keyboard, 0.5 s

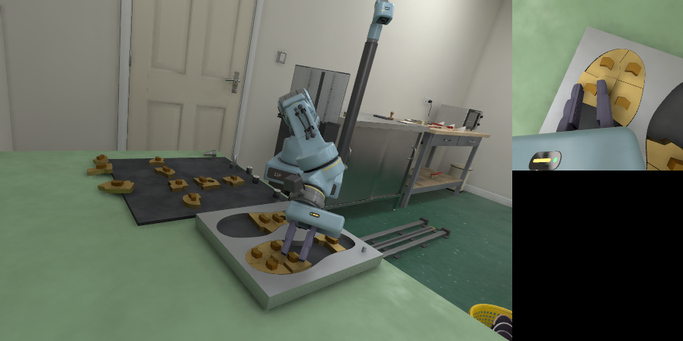R 110 285 458, -27 69 -67, -93 0 37, 21. Camera 336, 5 31 95, 99 -17 0

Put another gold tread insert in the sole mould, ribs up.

> f7 x21
